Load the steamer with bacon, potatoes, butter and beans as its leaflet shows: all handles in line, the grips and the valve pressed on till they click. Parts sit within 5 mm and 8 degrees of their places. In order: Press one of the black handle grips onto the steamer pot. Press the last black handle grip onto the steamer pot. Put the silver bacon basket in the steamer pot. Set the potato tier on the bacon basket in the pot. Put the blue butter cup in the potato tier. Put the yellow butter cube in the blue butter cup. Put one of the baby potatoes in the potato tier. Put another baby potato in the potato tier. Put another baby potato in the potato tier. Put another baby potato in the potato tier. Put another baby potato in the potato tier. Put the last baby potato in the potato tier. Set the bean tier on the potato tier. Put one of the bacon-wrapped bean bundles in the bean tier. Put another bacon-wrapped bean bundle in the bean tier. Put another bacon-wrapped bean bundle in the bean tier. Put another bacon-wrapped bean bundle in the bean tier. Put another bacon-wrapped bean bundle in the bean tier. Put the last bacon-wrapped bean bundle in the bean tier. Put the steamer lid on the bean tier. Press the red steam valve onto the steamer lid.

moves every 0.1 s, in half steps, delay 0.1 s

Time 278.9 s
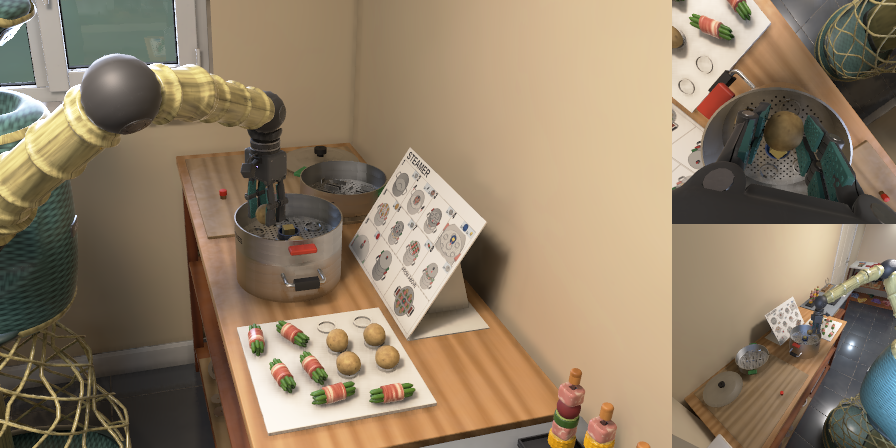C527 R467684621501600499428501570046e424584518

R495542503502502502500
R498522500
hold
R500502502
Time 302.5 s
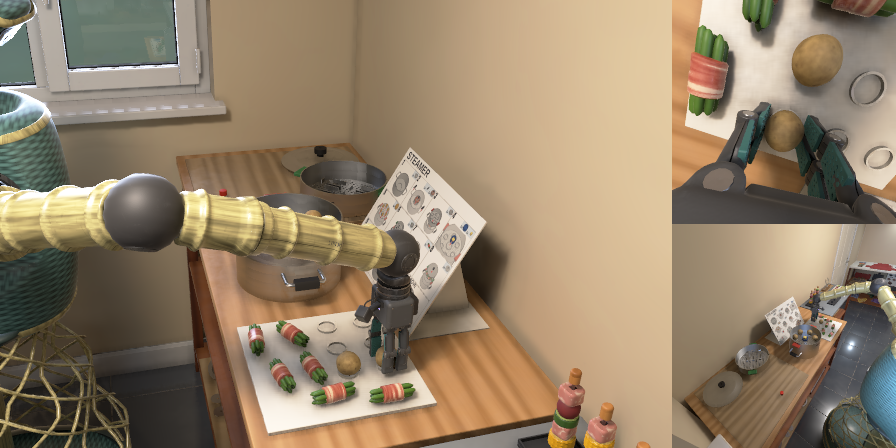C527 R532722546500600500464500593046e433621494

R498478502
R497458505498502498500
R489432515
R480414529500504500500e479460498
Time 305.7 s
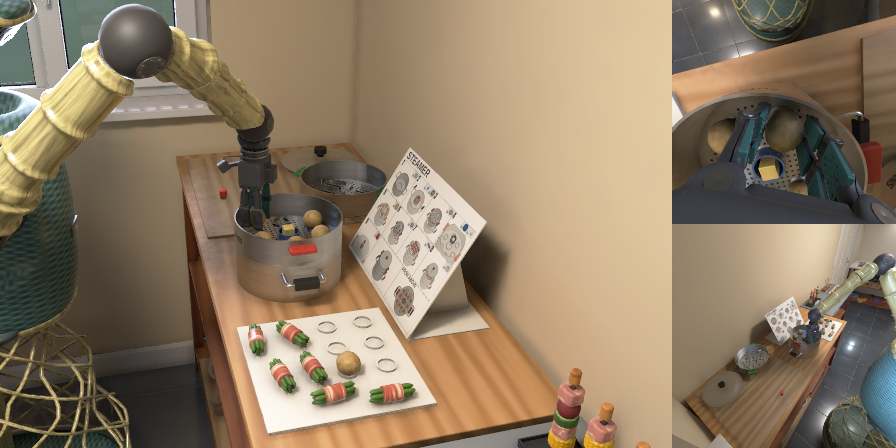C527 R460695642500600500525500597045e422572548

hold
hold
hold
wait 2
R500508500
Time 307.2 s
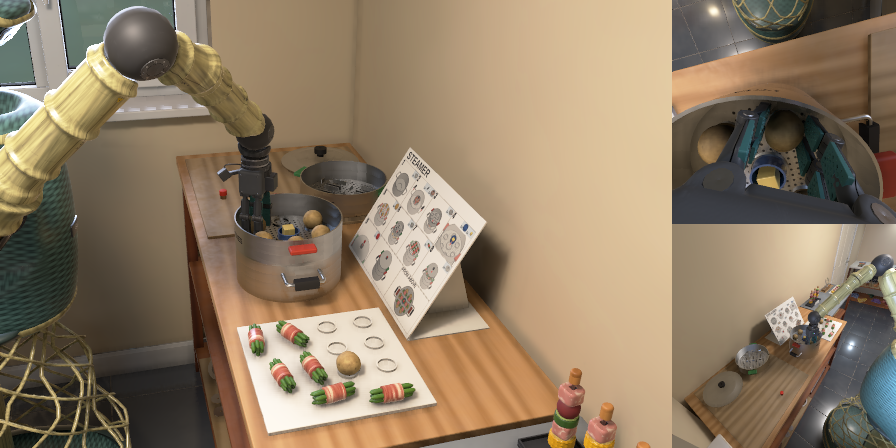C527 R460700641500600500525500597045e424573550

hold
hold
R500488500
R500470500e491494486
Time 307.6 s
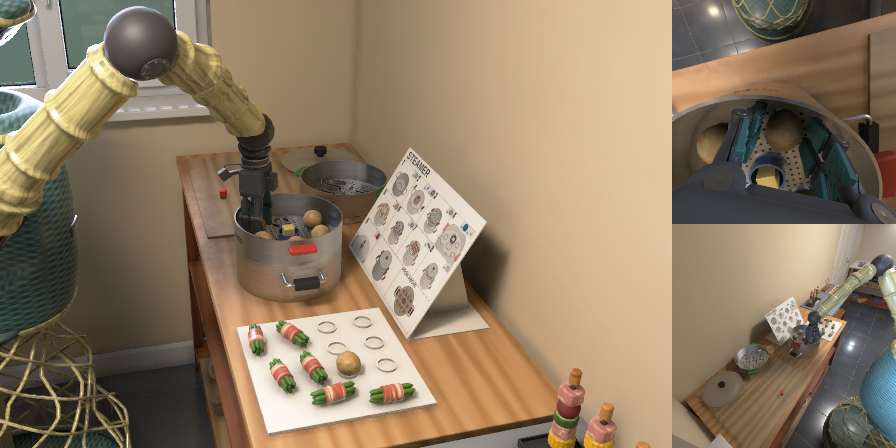C527 R460700641500600500525500597055e424573550

R501450496e484490475
R505434487500498500500e478486464
R517434466500490500500
R532448438500482500500
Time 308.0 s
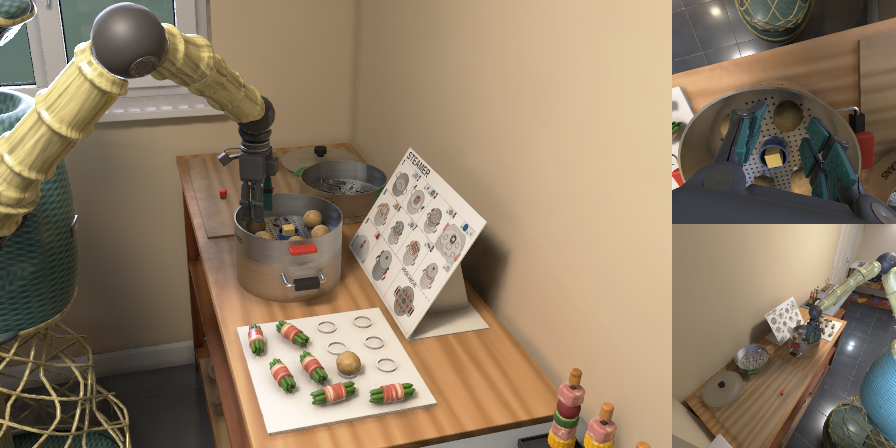C527 R461688639500600500523500597055e420571545

R545468415500478500508e493522411
R551482405500474500500e499532406
R551494403500474500500e500536412
R549498406498474500500e497536419
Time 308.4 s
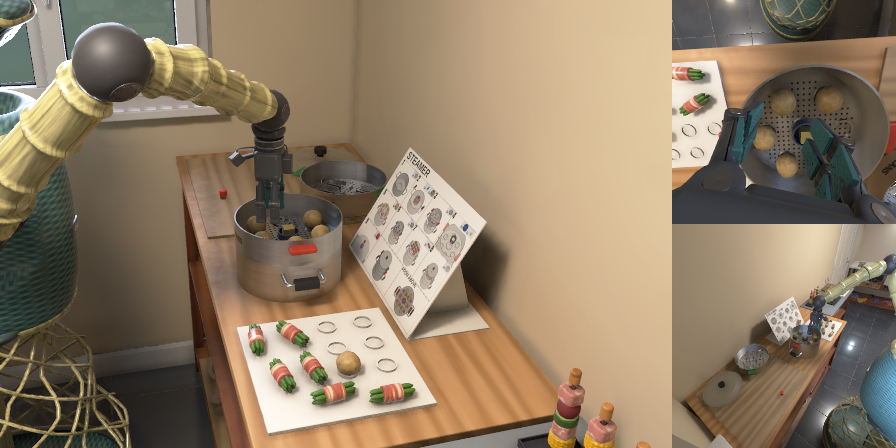C527 R471681621500600501505499600063e418575526

R549504406498474500500e496538425
R549508406498474500500e495538427
R549508406500474500500e494540432
R549508406500474498500e492540434
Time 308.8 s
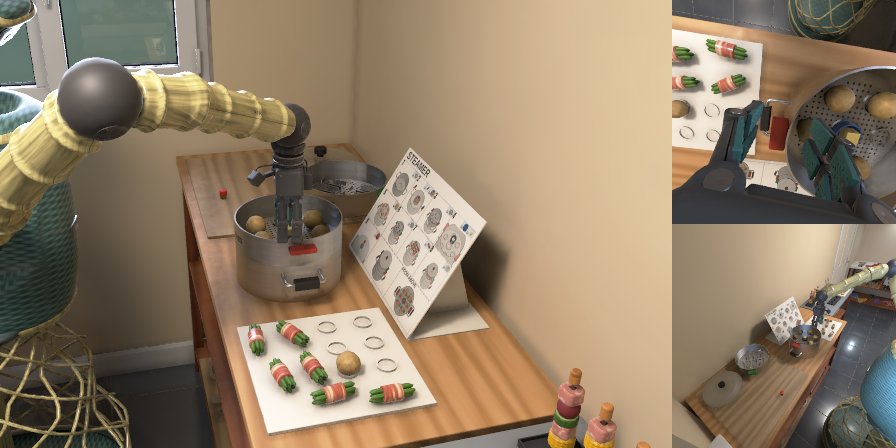C527 R482682600499600501485499599063e417583509

R549512406498474498500e491542439
R549514406498474498500e492542444
R549516406498474500500e491540449
R550518408500474500500e492540453
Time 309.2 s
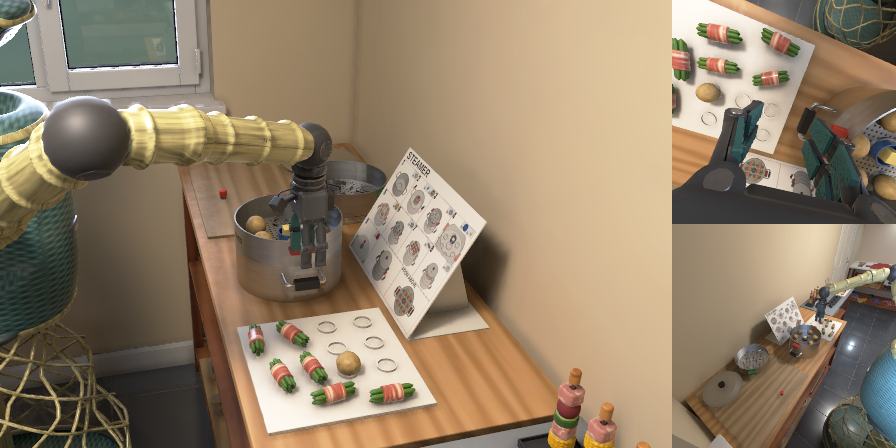C527 R492685579500600500466499594063e416593494

R548524408500474498500e495542456
R546530410498476498500e496542460
R547536412498476498500e499542465
R545544415500476498500e502544469
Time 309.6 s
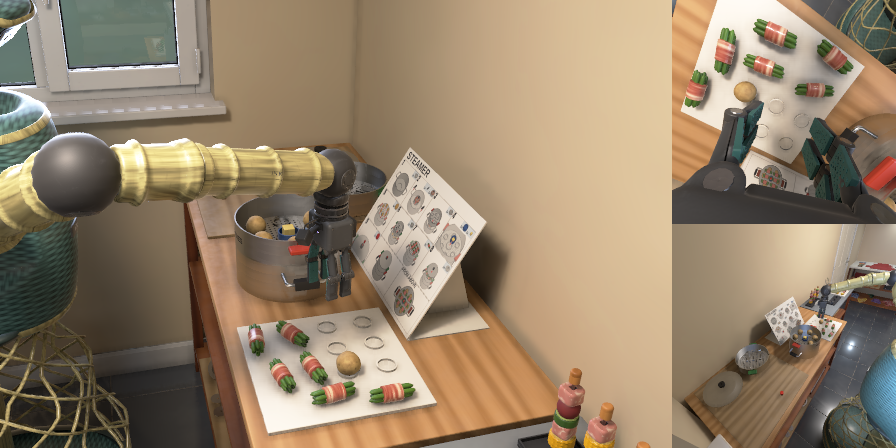C527 R503691558499600500448499586063e414602484

R539552424500478498500e505542474
R530564440498484498500e511540483
R522562461498490498500
R511548483500494500500
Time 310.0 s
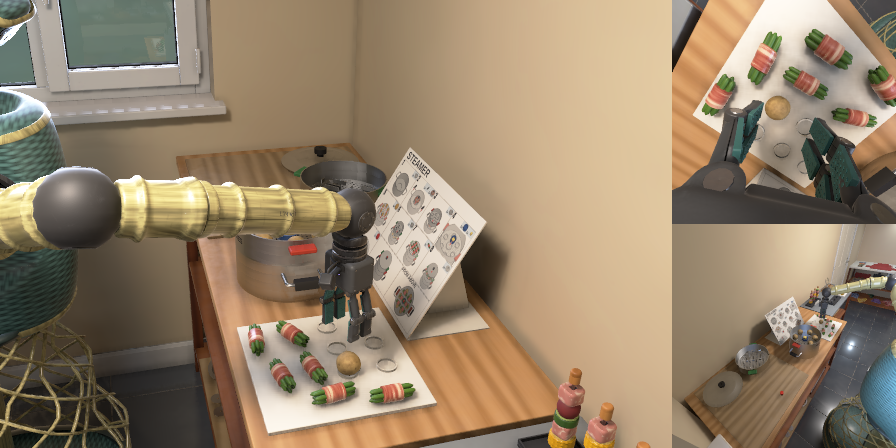C527 R511703543499600500436500577063e415612478

R501528496
R498512500
hold
R501500504
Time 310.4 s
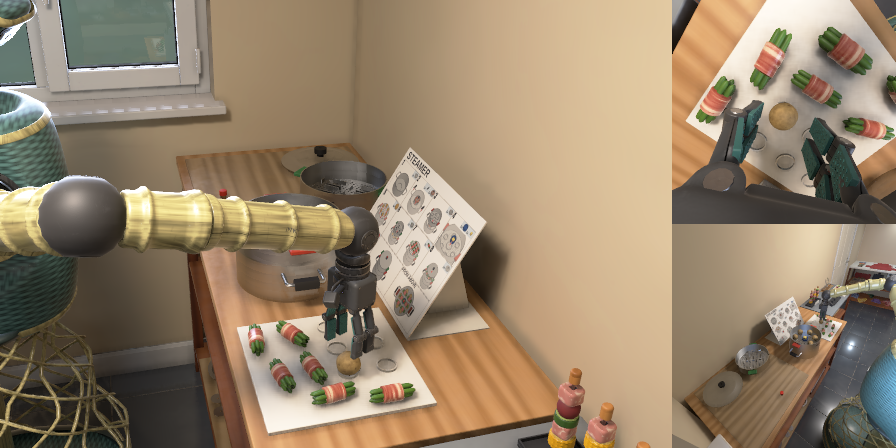C527 R512709541499600500435499576063e417615478

R500500502
hold
hold
R500514502
R503530503500500498500
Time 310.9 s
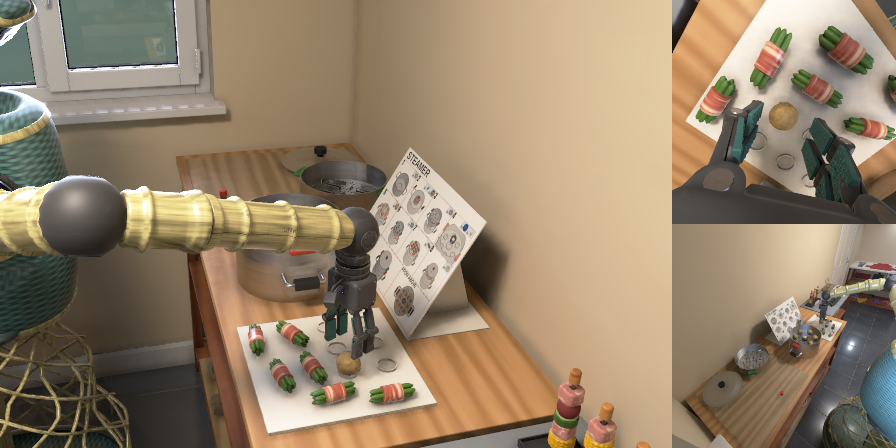C527 R512709541499600500435499576063e417615478

R501546504e513520501
R498552502e512524499
R500544500e510518500
R500528500e509510502
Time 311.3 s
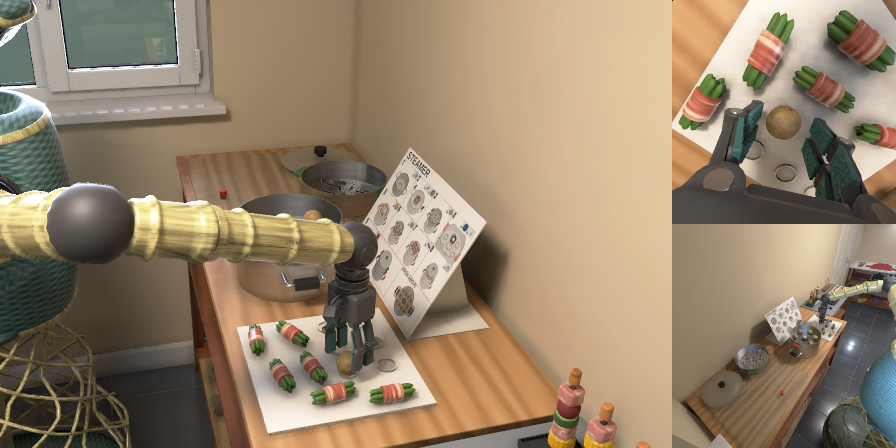C527 R512718542500600500435500576063e419618478

R500512502e504506501
hold
R498500500
R498500500500500500481
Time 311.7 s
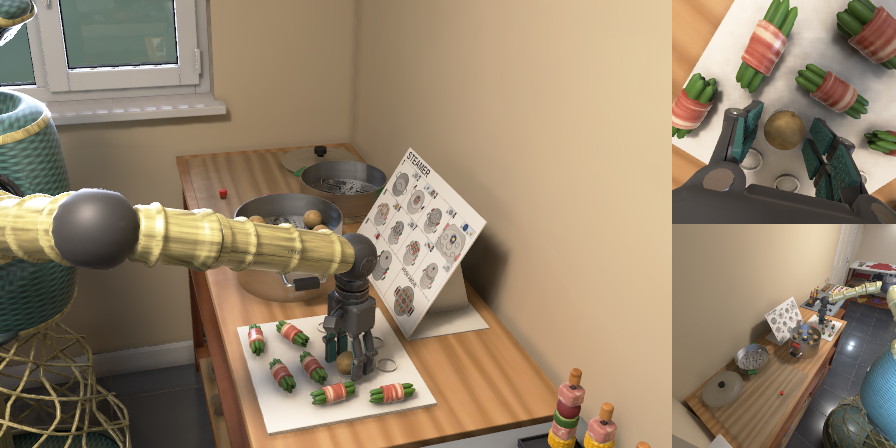C527 R512722542500600500435500576063e420620479

hold
hold
hold
R500494500
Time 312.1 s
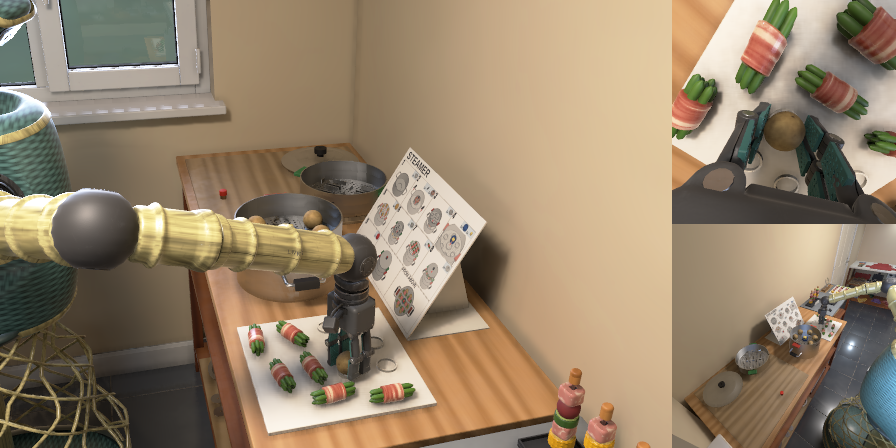C527 R512722541500600500435500576046e420620479

R498478502
R497458507500498500500
R494432518500494500500
R491412533500492500500e487468505
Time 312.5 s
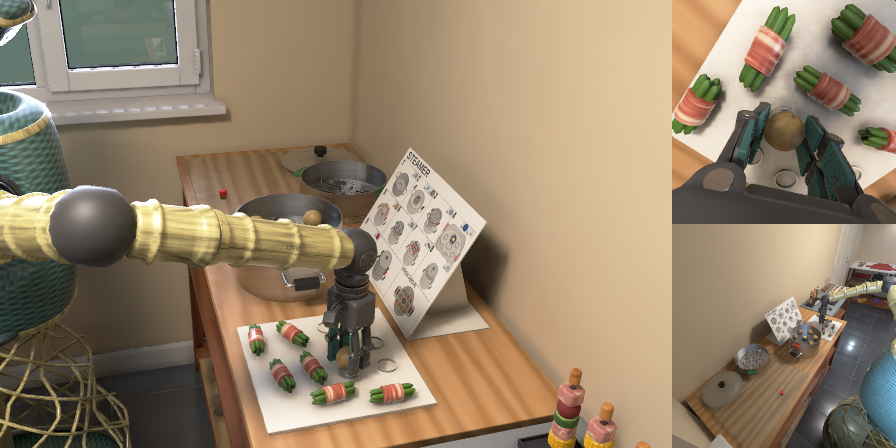C527 R512718542500600500434500576046e419618479

R483410553498486500500e492466512
R476422569498480500500
R474432579500478500500
R471440586500476500500e507468531
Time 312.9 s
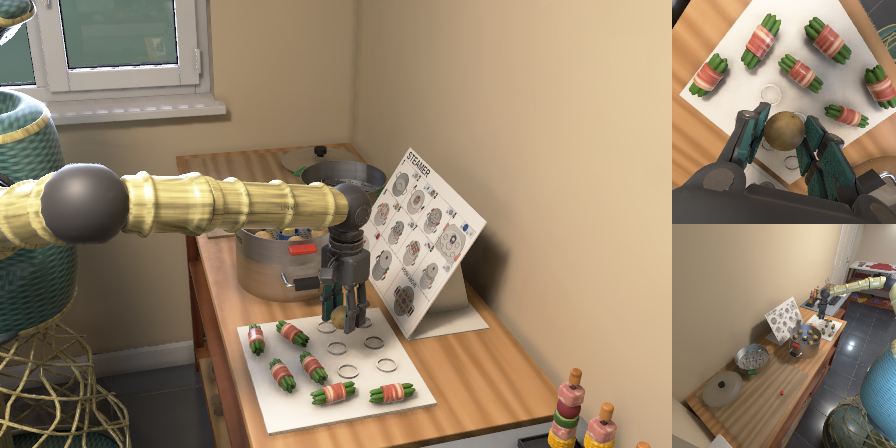C527 R508700552500600500427501568046e417610481

R469448593500474502500e514472536
R467456595500474502500e517472539
R468460599500472500500e517472543
R466466599500472500500e520476547
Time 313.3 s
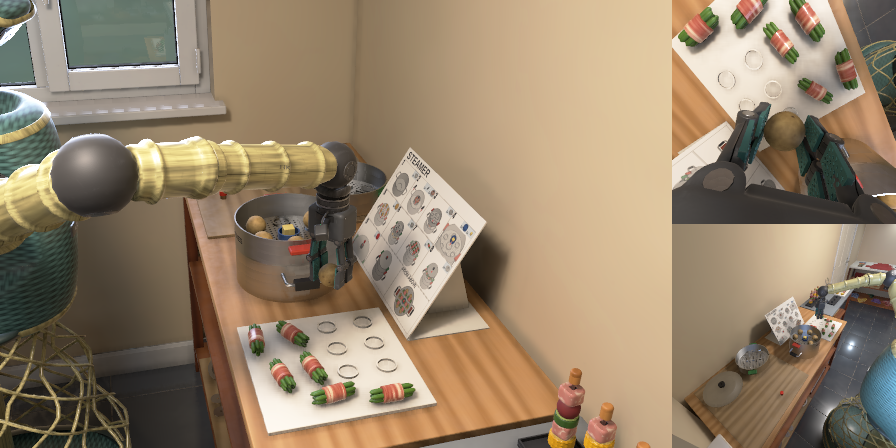C527 R502688572500600500415500553046e419603489

R466470599500472502500e521478549
R466472599502472502500e523480552
R466474601502472500500e524480554
R466478601500472500500e525482558
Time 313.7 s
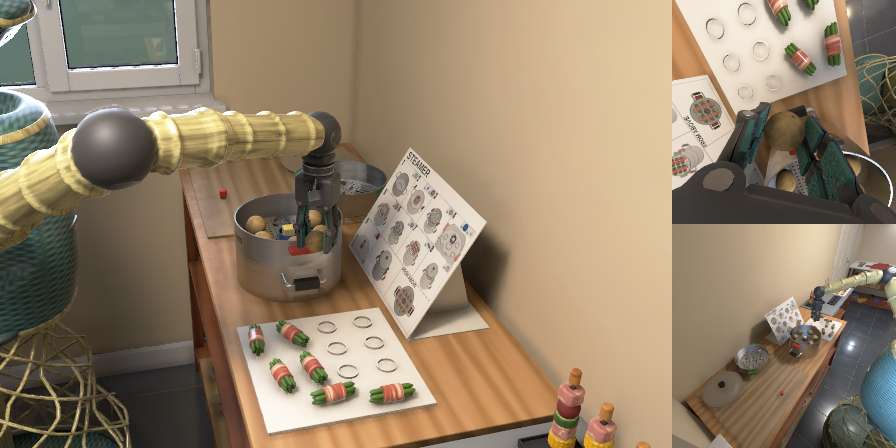C527 R495682593500600500406500534046e424598500

R464482602500470500500e525484562
R467484603502470500500e525488562
R466486601502472500500e526490566
R464490602500472502500e525492570
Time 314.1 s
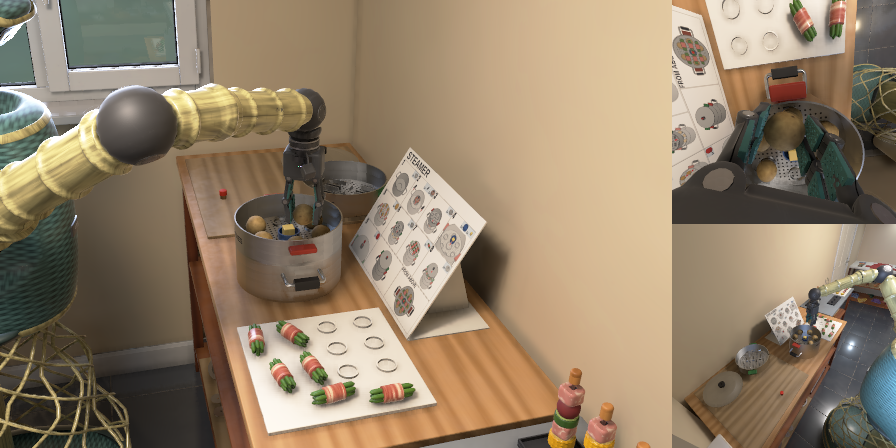C527 R487677616500600500401501512046e430594514

R465498604500472502500e528496574
R465508604502470500500e528500574
R466524599502472500500e530506573
R468538591502474500500e532516573
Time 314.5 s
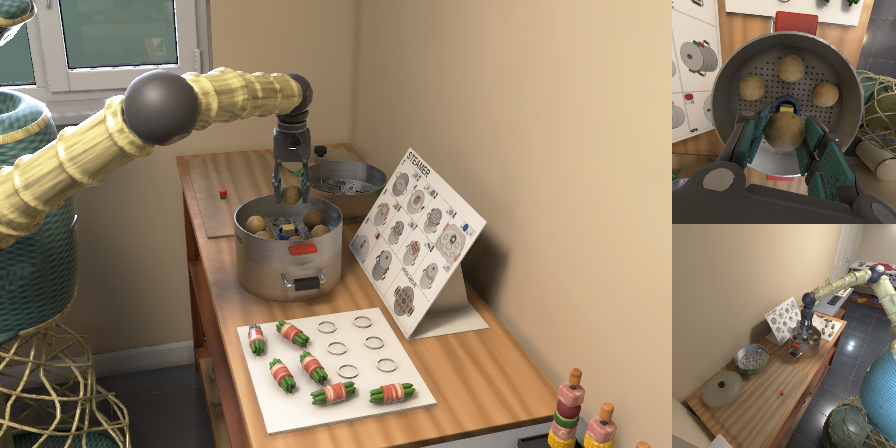C527 R480677638500600499401500490046e435593530

R477558574502480500500e531524561
R485570552502486500500e528530547
R491560526502492500500e520526526
R496540509e513518512
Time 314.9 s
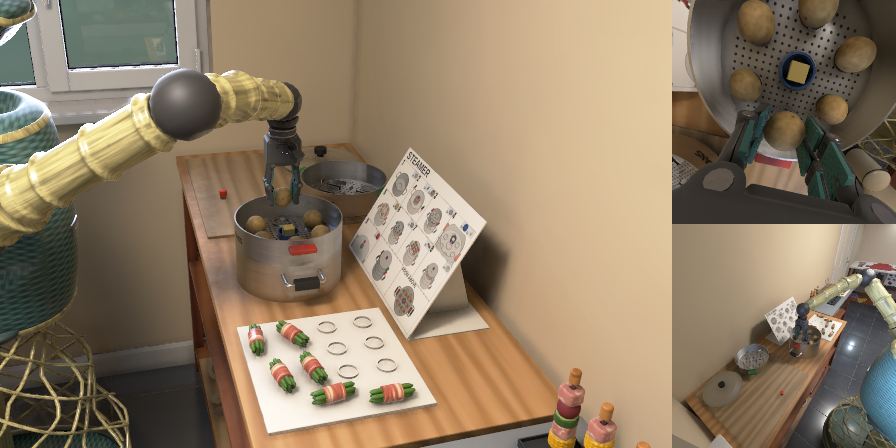C527 R474689655500600500403500474046e442597544

R498520500
R500510498500500500500
hold
hold
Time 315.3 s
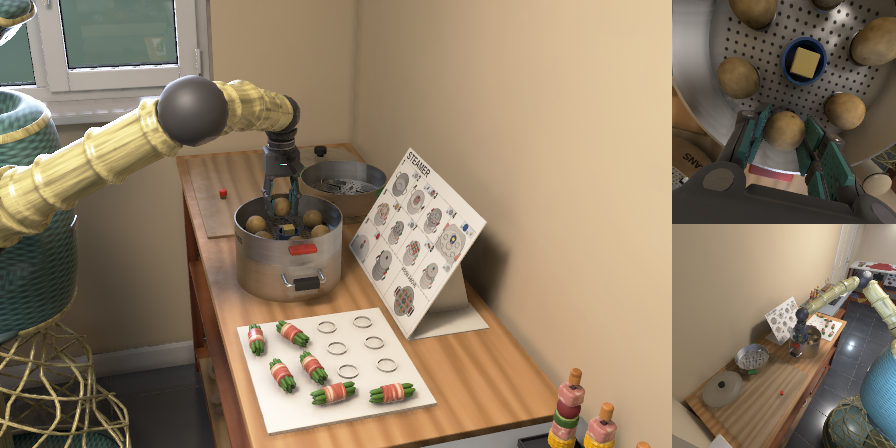C527 R474695656500600500404500473046e444600546

hold
hold
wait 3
R498510500
R497520503
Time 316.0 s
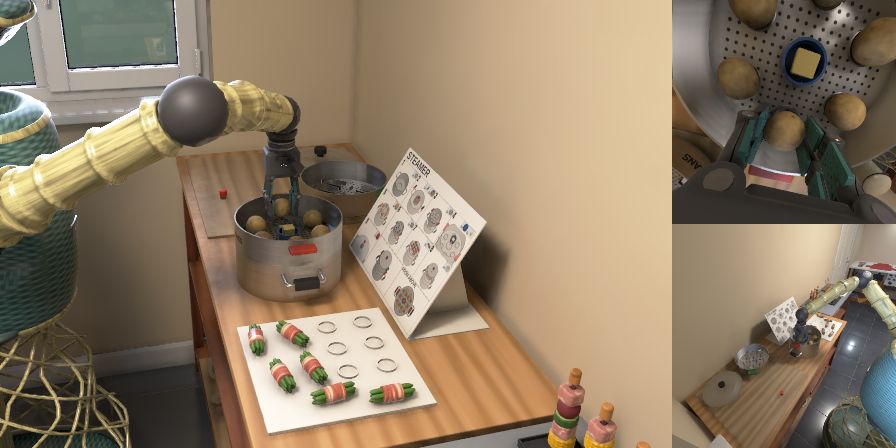C527 R474695656500600500404500473046e444600546

R497524503
R498518500
R498510500
hold
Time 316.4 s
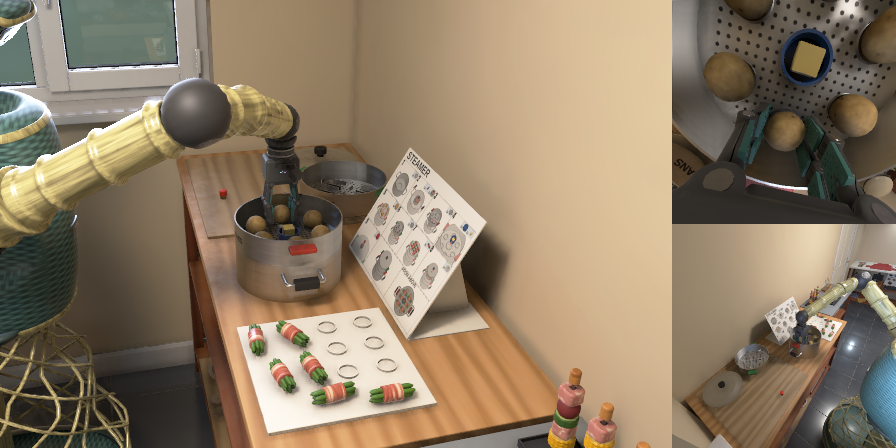C527 R473700656500600500404500473046e445601547

hold
hold
R500500500500500500508
hold
hold
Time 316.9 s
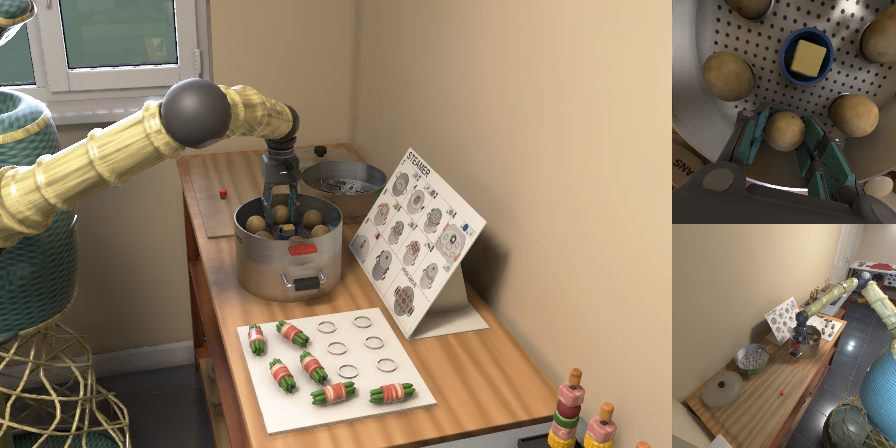C527 R473700656500600500404500473049e445601547

hold
R500488500
R500470500e494492493
R498446502e488484492
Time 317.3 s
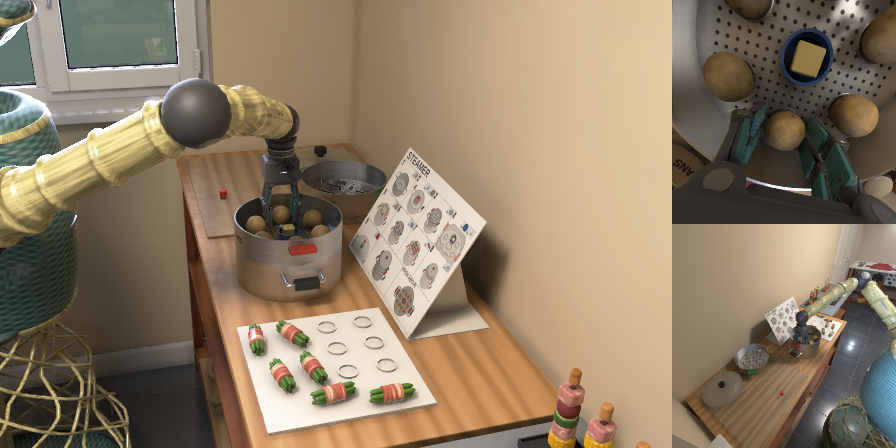C527 R473699656500600500404500473054e445601547

R499428506e483474495
R504422528e485472517
R509430560500502500500e494478550
R510454588500504500480e503490579
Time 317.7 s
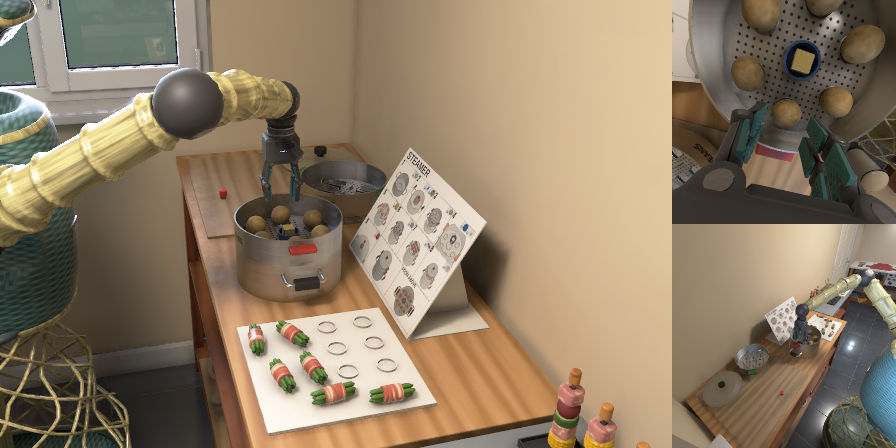C527 R474685658500600500404500473054e442596547

R514478603500504500500e508502596
R513500608500504500500e510514606
R513514608e510522606
R515524607500502500500e508530607
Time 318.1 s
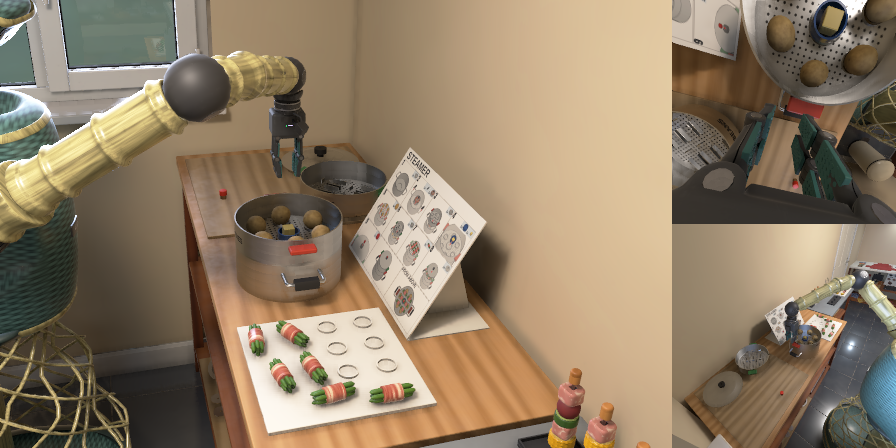C527 R476678679500600500403500476034e443596567

R515528607500504498500e506534605
R512532606502504498500e502538604
R512534604502504500500e497542603
R514538603502504500500e495550603
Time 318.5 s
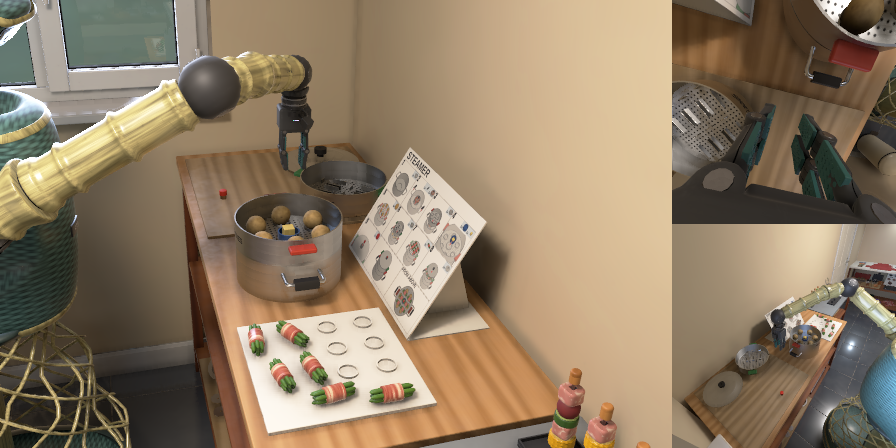C527 R480684703500600499402499478034e444603591

R516540603e491554604
R513546598502502498500e489558601
R510552588502504498500e487560591
R510550565e488552570
